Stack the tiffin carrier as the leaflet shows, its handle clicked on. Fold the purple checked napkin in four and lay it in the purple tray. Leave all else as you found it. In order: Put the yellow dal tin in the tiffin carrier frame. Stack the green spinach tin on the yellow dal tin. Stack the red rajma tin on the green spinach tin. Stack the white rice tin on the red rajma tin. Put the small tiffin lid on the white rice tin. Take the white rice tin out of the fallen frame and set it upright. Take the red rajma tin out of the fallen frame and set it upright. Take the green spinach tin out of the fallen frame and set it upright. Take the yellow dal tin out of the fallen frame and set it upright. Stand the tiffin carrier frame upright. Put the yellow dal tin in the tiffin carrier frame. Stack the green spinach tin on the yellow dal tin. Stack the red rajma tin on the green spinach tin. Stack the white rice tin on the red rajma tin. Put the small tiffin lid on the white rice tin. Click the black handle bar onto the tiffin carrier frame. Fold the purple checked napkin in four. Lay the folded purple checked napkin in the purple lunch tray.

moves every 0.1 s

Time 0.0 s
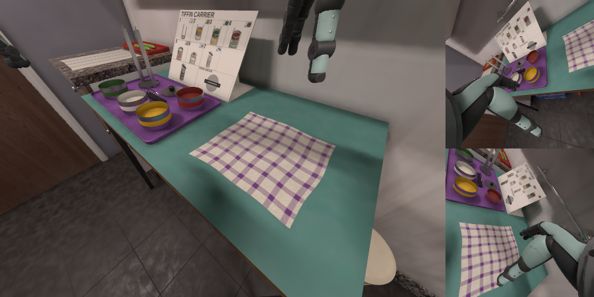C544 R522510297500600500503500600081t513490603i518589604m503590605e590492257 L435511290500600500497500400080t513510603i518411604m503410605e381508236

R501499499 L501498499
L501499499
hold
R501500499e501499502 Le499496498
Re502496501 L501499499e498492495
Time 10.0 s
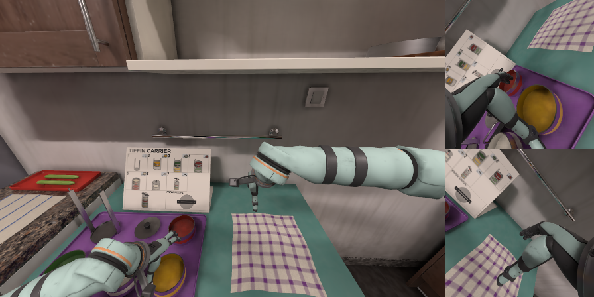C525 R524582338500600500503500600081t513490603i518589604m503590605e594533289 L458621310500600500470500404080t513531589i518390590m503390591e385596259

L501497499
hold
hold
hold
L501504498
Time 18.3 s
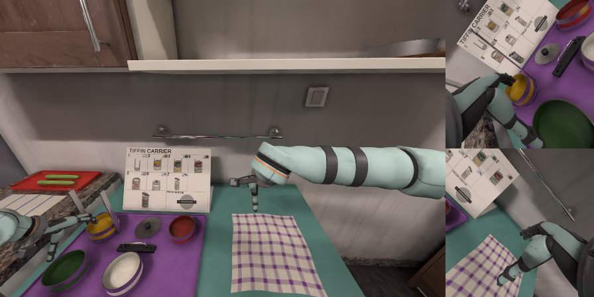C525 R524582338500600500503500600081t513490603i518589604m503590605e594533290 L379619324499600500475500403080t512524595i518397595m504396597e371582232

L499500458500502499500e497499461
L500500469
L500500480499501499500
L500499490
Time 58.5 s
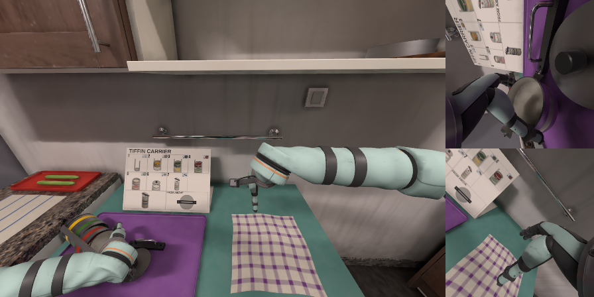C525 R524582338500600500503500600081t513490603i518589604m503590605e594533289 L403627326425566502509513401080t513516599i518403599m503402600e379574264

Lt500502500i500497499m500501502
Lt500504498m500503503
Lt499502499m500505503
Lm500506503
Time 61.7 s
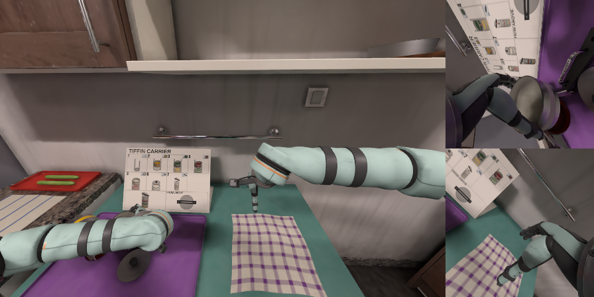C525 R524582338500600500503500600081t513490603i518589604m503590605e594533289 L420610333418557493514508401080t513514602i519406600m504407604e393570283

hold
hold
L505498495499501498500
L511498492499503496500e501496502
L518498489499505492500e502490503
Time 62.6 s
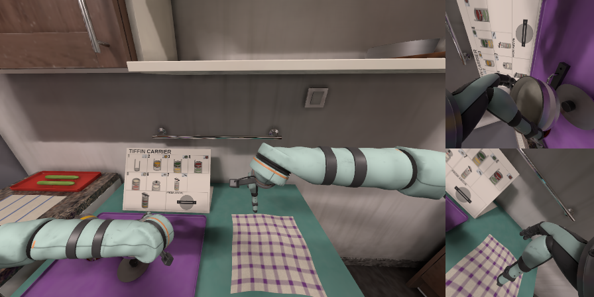C525 R524583338500600500503500600081t513490603i518589604m503590605e594533289 L435612325433574500502501400080t513513602i518406600m503407604e393564285

L529504483497509484500
L527508484497509484500
L526511485497509485500e496522492
L525513486496508485500e495524491
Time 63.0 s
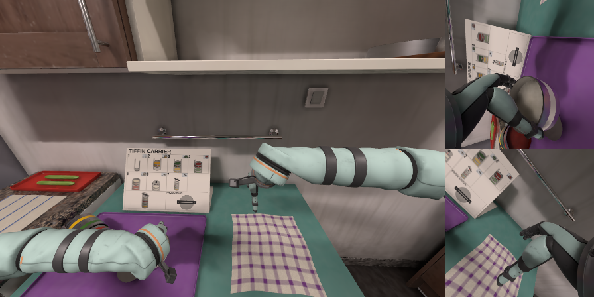C525 R524583338500600500503500600081t513490603i518589604m503590605e594533289 L448616319452588504487498401080t514513602i518405600m503407604e392570282

L523515487496508484500e494521489
L522515488497508485500e493517489
L519513489498508487500
L514509492498506490500t497483503i499518505
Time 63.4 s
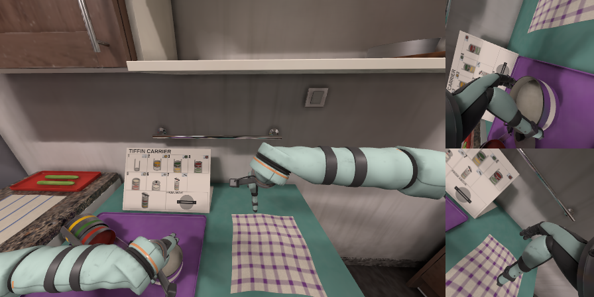C525 R524582338500600500503500600081t513490603i518589604m503590605e594533289 L458624314473596504475497403080t514513602i518405600m503407604e390577278

L509505494499503493500
hold
L502499499
hold
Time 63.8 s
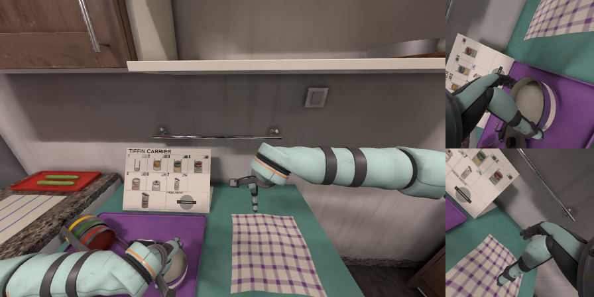C525 R524582338500600500503500600081t513490603i518589604m503590605e594533289 L460626313479598504472498404080t513514602i518406601m503407604e389579276

hold
hold
hold
L500502498500501498500
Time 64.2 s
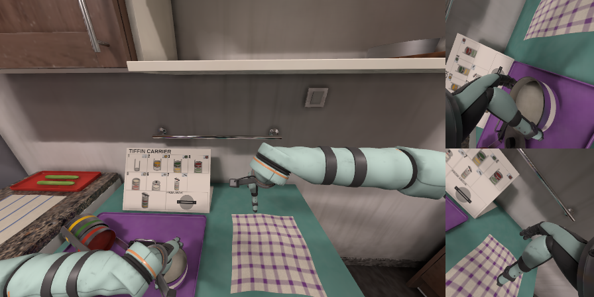C525 R524582338500600500503500600081t513490603i518589604m503590605e594533289 L460626313480598504472498404080t512514601i518406601m503407604e389579276

L500506498500501496500
L500507498500500496500
L501507498500500497500
L501505499
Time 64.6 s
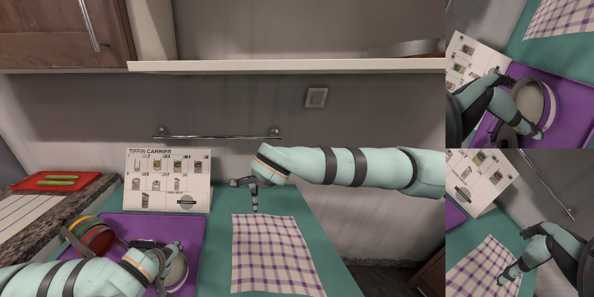C525 R524582338500600500503500600081t513490603i518589604m503590605e594533289 L461630313485599504471500404080t512514601i518406601m503407604e387581273

L501503499
L501501499t499483503
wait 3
L500499499500500500500t500491502i499508503m501507501
Lt500499500i500500501m500500501
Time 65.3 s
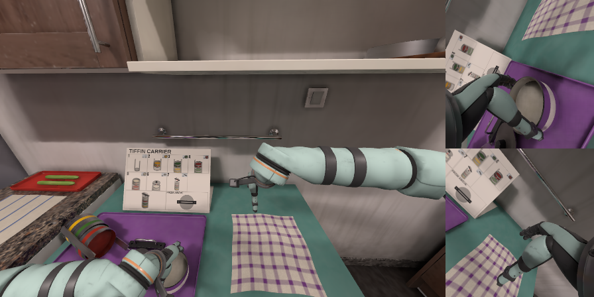C525 R524583339500600500503500600081t513490603i518589604m503590605e594533290 L461631313485599505471500404080t513514602i518406601m503407604e387582273

Lt500501499i500499499m500499499
L500498500t499502499i500500499m500499499
Lt499503498i500500498m500499498
L501496499t499503498i500498498m500498498
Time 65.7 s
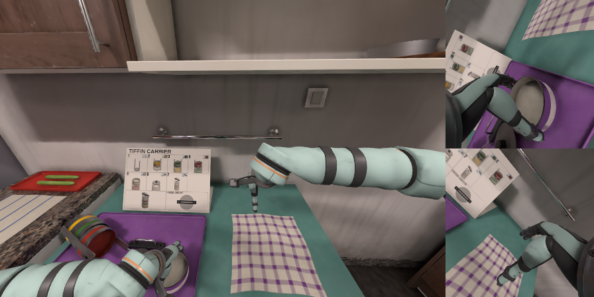C525 R524583338500600500503500600081t513490603i518589604m503590605e594533289 L460631313485599505471500404080t512516600i518404599m503405603e387582273

L501491499t500508494i500490493m500491493
L500483499t498508495i500491494
L500471499i500495497m501494496
L499462500499501501500t501502499i499500501
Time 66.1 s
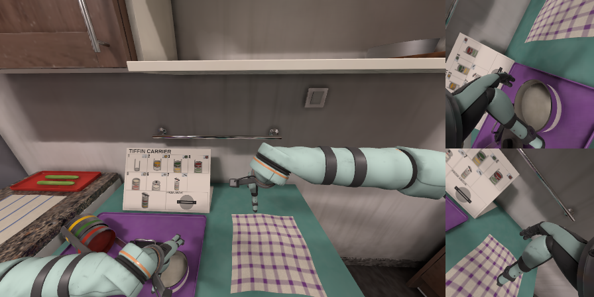C525 R524582338500600500503500600081t513490603i518589604m503590605e594533289 L460623313485599505471500404080t511524595i518395593m503397597e387578274

L496472502496505503500i499502502
L494486504493509505500t502500500
L492494505491512507500i500501501
L490497505490513507500
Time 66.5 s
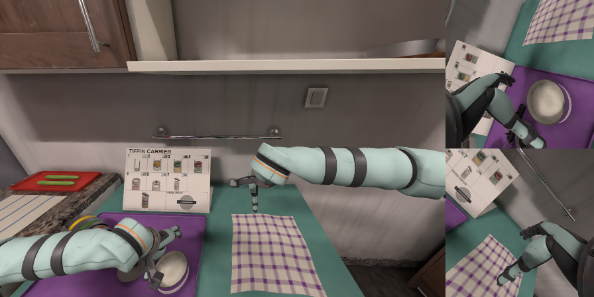C525 R524582338500600500503500600081t513490603i518589604m503590605e594533290 L457616315478597497460488409080t513525595i518397595m504396597e385569275

L490498505490512507500
L491498506490512507500
L491497506490513507500
L491497505490513507500
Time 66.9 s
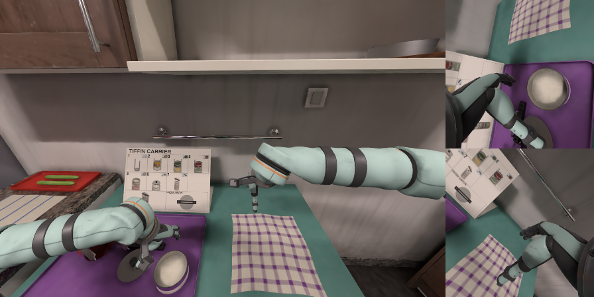C525 R524582338500600500503500600081t513490603i518589604m503590605e594533289 L453615317466593487445470422080t513525595i518397596m504396597e386565277

L490498505490512507500
L490498505490512507500
L491498505491513507500
L491498505491513507500
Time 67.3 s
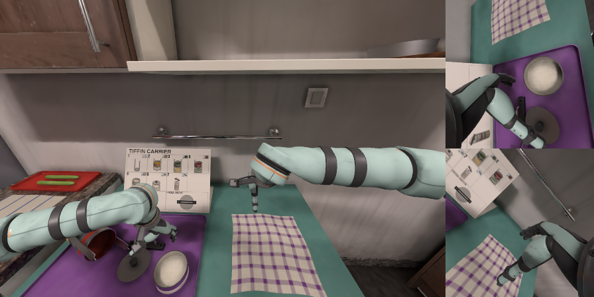C525 R524582338500600500503500600081t513490603i518589604m503590605e594533289 L448615319454587481436453440080t513525595i518397596m504396597e388564279

L491499504490512508500
L491498504490512508500
L491498505491513507500
L491498505491513507500
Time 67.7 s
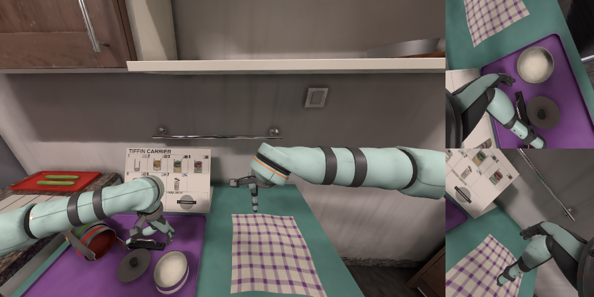C525 R524582338500600500503500600081t513490603i518589604m503590605e594533289 L443615322440578479432437462080t513525595i518397596m504396597e392563283

L491498504490512507500
L490498504490512507500
L490498504491513507500
L491499504491513508500
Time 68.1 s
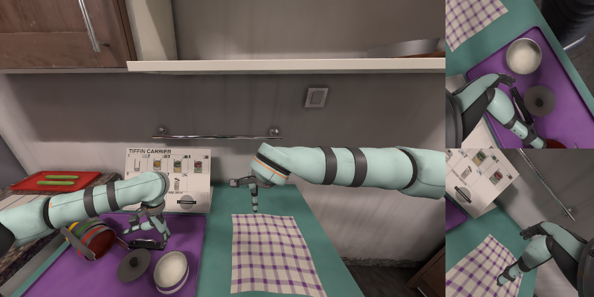C525 R524582338500600500503500600081t513490603i518589604m503590605e594533289 L438614324429568481434426486080t513525595i518397596m504396597e396562287

L491498504490513508500
L491498504490512507500
L490498504491512507500
L490499504491513507500
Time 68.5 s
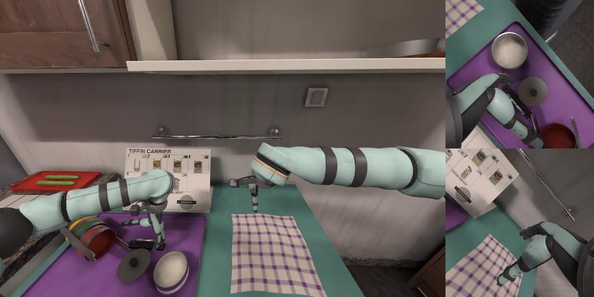C525 R524582338500600500503500600081t513490603i518589604m503590605e594533289 L433614326419556486442419510080t513525595i518397596m504396597e400561290

L490498504490513507500
L490498503490513508500
L490498503491513508500
L491498504491513507500
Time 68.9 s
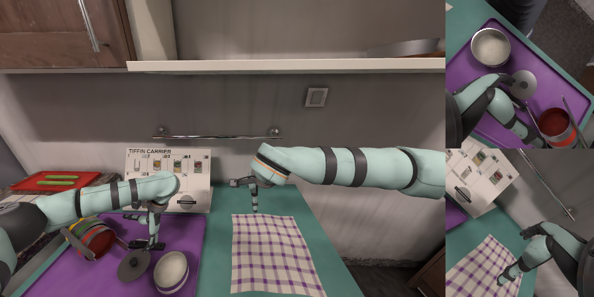C525 R524582338500600500503500600081t513490603i518589604m503590605e594533289 L428613329411545496456417533080t513525595i518397596m504396597e405560293

L490499503490512507500e511496506
L490498503490512507500e511493506
L490498503491513507500e511494506
L490498503491513507500e510495505
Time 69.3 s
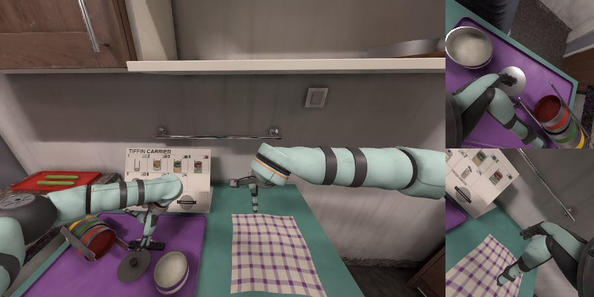C525 R524583338500600500503500600081t513490603i518589604m503590605e594533289 L423613331407536507473420553080t513525595i518397596m504396597e409557295

L490498503490512507500e510495505
L489498503490512507500e510495505
L489498504491513507500e508497504
L490498503491513507500e507498503
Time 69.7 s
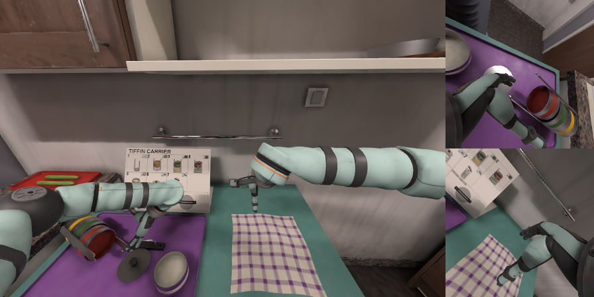C525 R524582338500600500503500600081t513490603i518589604m503590605e594533289 L418613334406527521494427568080t513525595i518397596m504396597e412554297

L490498502490513507500e507497503
L490497502491512507500e505498502
L494498501495507504500e504501502
L498499500498502501500
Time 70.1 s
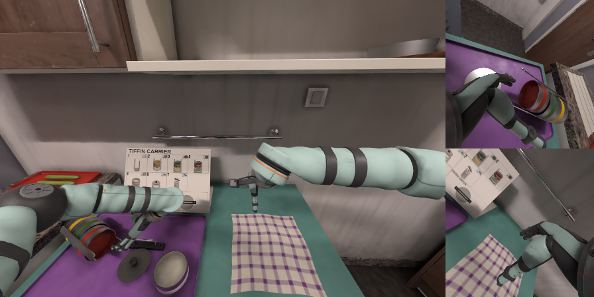C525 R524582338500600500503500600081t513490603i518589604m503590605e594533289 L414612336408522533512437577080t513525595i518397596m504396597e413553298

hold
hold
L496498500497504503500
L492497501494509505500e502499501
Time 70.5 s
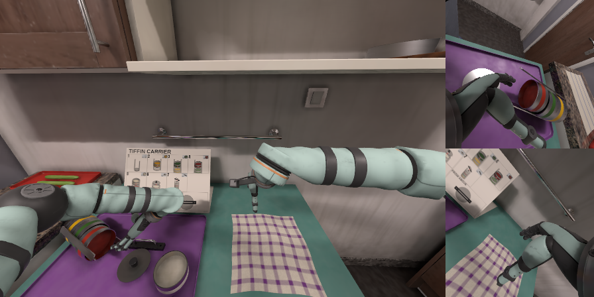C525 R524583338500600500503500600081t513490603i518589604m503590605e594533289 L413613336409522535515439578080t513525595i518397596m504396597e413553298

L493498501494508504500e504497502
L496498501496505503500e505498502
Le503501501
hold
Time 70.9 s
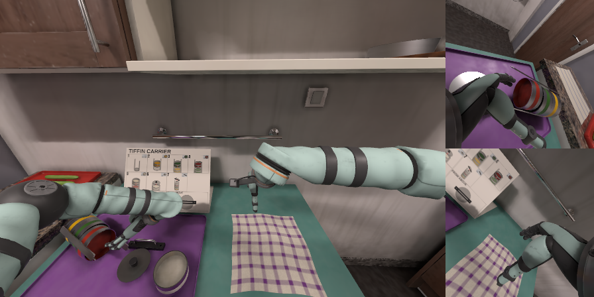C525 R524582338500600500503500600081t513490603i518589604m503590605e594533289 L411612337411520541525445580080t513525595i518397596m504396597e414551298

hold
L497503495500500500500
L494509491499501501500
L491515486498501501500
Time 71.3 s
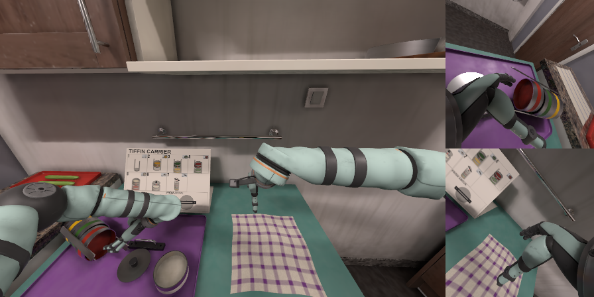C525 R524583338500600500503500600081t513490603i518589604m503590605e594533289 L410615335411520542525446580080t513525595i518397596m504396597e413553298

L488519483498501501500
L486522481498502501500
L487521482498502501500
L490516486499501501500
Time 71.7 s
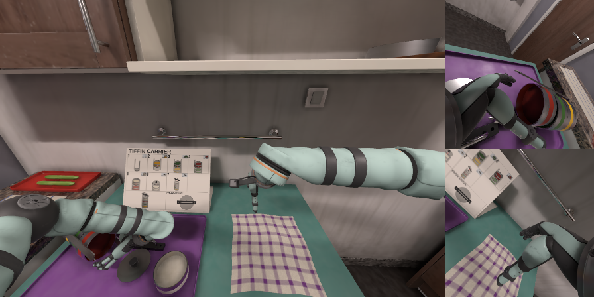C525 R524583338500600500503500600081t513490603i518589604m503590605e594533289 L404624328412520543529449581080t513525595i518397596m504396597e408558295

L493511490499501501500
L497505494
hold
L500498499
L500498499
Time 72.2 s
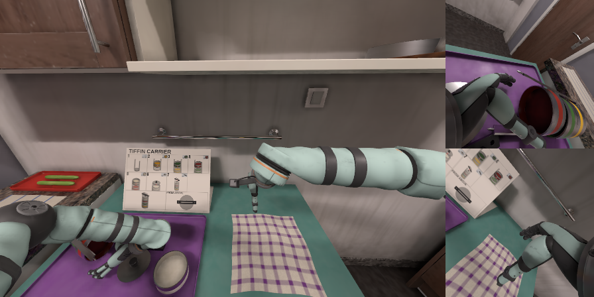C525 R524583338500600500503500600081t513490603i518589604m503590605e594533289 L402628326412519544530450581080t513525595i518397596m504396597e407561294

hold
L496499501
L492500504
L488501505500499501500
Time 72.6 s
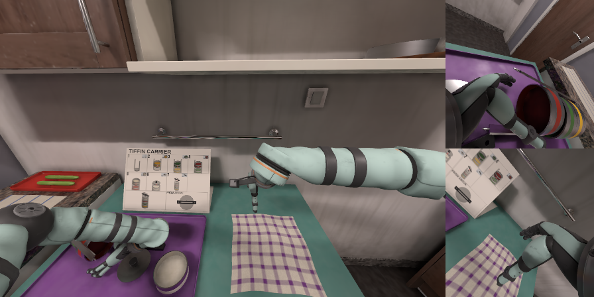C525 R524583338500600500503500600081t513490603i518589604m503590605e594533289 L400628327412519543530450582080t513525595i518397596m504396597e406562294

L486501506t500498502i500503502m500503502
L487501506t500497502m500501501
L488501506t500490504i500507503m500504501
L490500504t500498501i500501500m499500500
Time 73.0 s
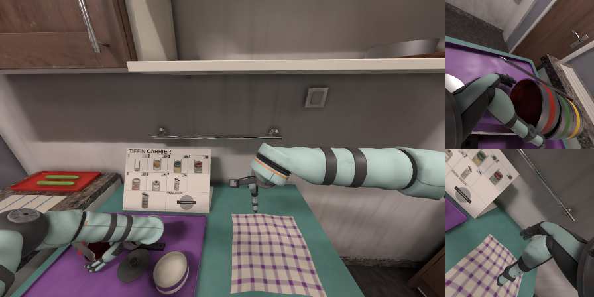C525 R524583338500600500503500600081t513490603i518589604m503590605e594533289 L393630330411519543529450582080t513519598i518402598m504399598e404564292

L492500503t500493503i500506503m500504502
L496499501t501485505i500511504m500507502
Lt501477507i500516506m500510503
Lt500486504i500509503m500504501
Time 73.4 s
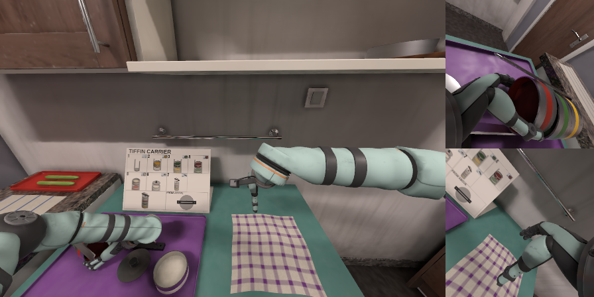C525 R524583338500600500503500600081t513490603i518589604m503590605e594533289 L392630331412518543529450582080t513514600i518405600m503405600e403565292

Lt500488504i499510504m500503502
Lt500480505i499516505m500505502
L499498499501500500500t501479505i499517505m500506502
Lt500476504i499520505m500509502
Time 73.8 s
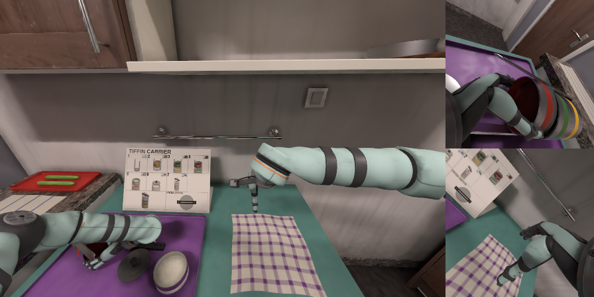C525 R524583338500600500503500600081t513490603i518589604m503590605e594533289 L392630331412518543529450581080t513513601i518405600m503405601e402565292

Lt500476504
hold
L500499500
hold
L500499499
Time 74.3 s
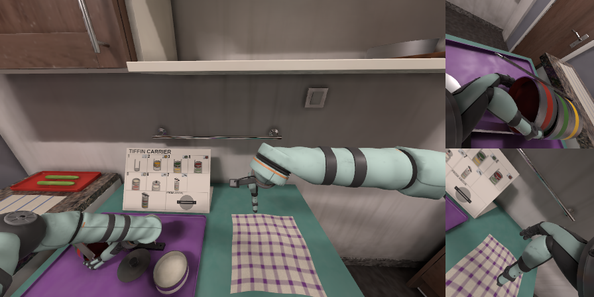C525 R524583338500600500503500600081t513490603i518589604m503590605e593533289 L392630331412518543529450581080t513513601i518405600m503406601e403565292

L502498498500502500500
L505498498500504500500
L507496499500504501500
L508493500501504501500
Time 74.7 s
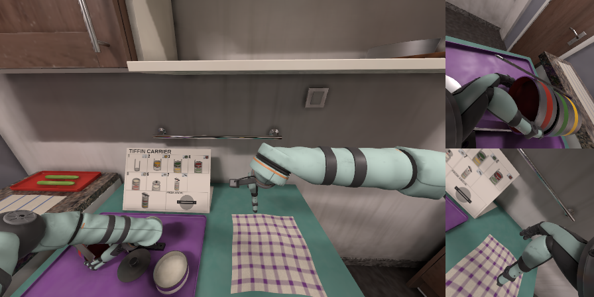C525 R524583338500600500503500600081t513490603i518589604m503590605e594533289 L394630331413518547533450580080t513512602i518405600m503405601e403564292

L509490503501503500500
L509487506500502500500t500478503i498522505m502510502
L508486506500502501500
L508485506500503501500
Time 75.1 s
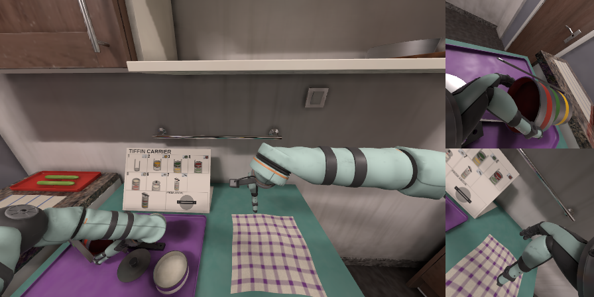C525 R524583338500600500503500600081t513490603i518589604m503590605e594533289 L397625333415517550537450578080t513512602i518405600m503405601e404561293

L509484506
L510482506
L511479507501500500500
L511477507
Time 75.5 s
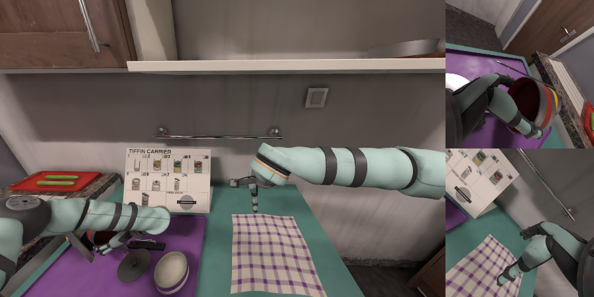C525 R524583338500600500503500600081t513490603i518589604m503590605e594533289 L401618337416517552538450578080t513512602i518405600m503405601e407556294

L509481505e505493503
L507486503
L504491501
hold
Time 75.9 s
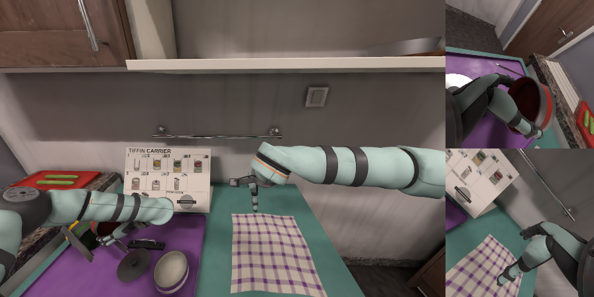C525 R524582338500600500503500600081t513490603i518589604m503590605e594533289 L404612339416517552538450578080t513512602i518405600m503405601e408553295

hold
hold
L504498499500499498500
L508497501501497496500t500479503i498522506
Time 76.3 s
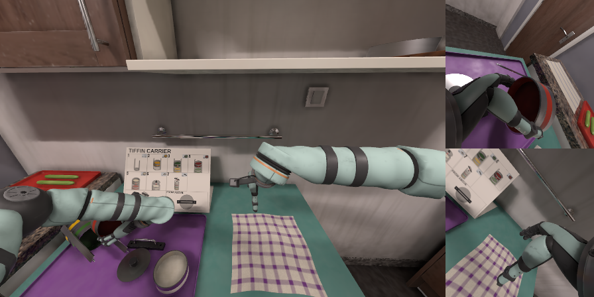C525 R524582338500600500503500600081t513490603i518589604m503590605e594533289 L405612339416519551536449578080t513512602i518405600m503405601e408553295

L514496503501495492500
L519496504502493488500
L522496504502491486500
L523495505502491486500t501480503i498524506m502511503
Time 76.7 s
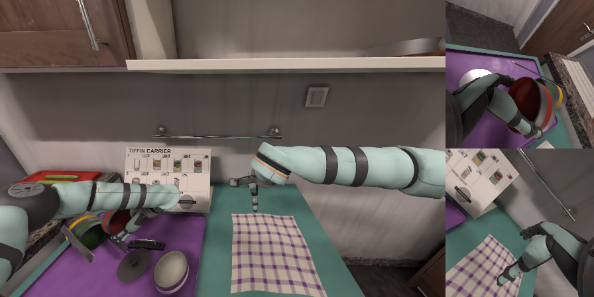C525 R524582338500600500503500600081t513490603i518589604m503590605e594533289 L414612341415534542516442580080t512512602i518404600m503405601e411551296

L524495505502491485500
L524495505502491485500
L523495505502491485500
L523495505503491485500
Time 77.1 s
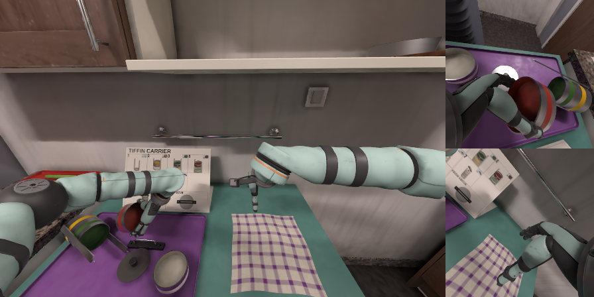C525 R524582338500600500503500600081t513490603i518589604m503590605e594533289 L424611343420552531490439578080t513512602i518404600m503405602e414551298

L523495505503491485500
L522495505502491485500
L522496505502491485500
L523496505502491485500
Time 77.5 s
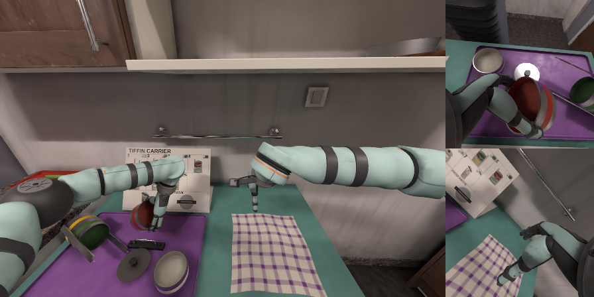C525 R524582338500600500503500600081t513490603i518589604m503590605e594533289 L435611346431569522465441573080t514512602i518404600m503405602e416551299

L523495505502490485500
L522495505503490485500
L520497504503491485500t499481503i498525506
L518499503502491485500
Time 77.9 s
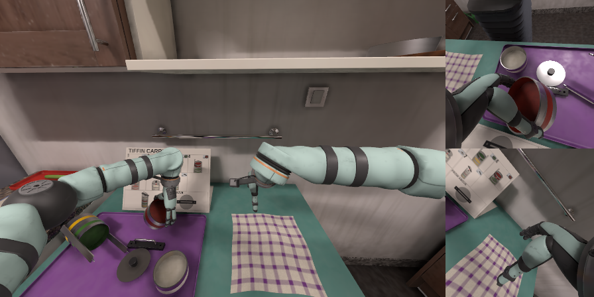C525 R524582338500600500503500600081t513490603i518589604m503590605e594533289 L444610349446583515442450564080t514512602i518405600m503405602e417552299

L517503501502491485500
L516506500502491485500
L514509499502491485500
L512511498502491485500
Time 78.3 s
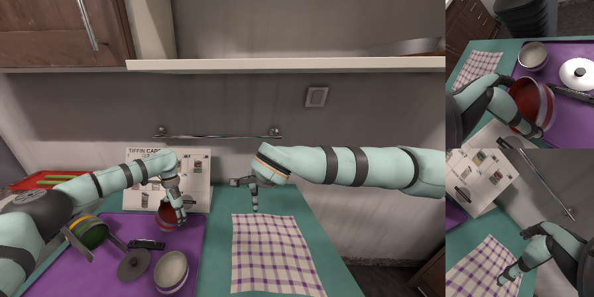C525 R524582338500600500503500600081t513490603i518589604m503590605e594533289 L452615349465593511423464553080t514513602i518405601m504406602e414557298

L512512498503491485500
L512512498503491485500
L511512497502490485500
L511512497502490485500
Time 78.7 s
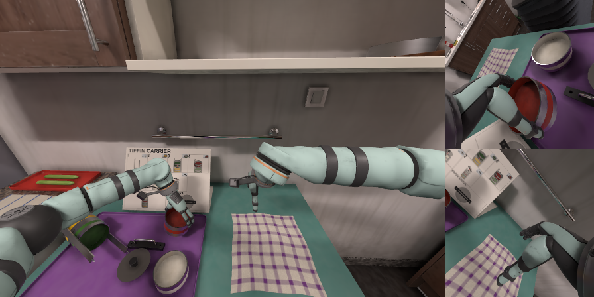C525 R524582338500600500503500600081t513490603i518589604m503590605e594533289 L458621349485598511410482539080t514513602i518405601m504406602e408564295

L510511497502492486500
L509510497502493487500t498481503
L507507498502494490500
L505503498501496494500
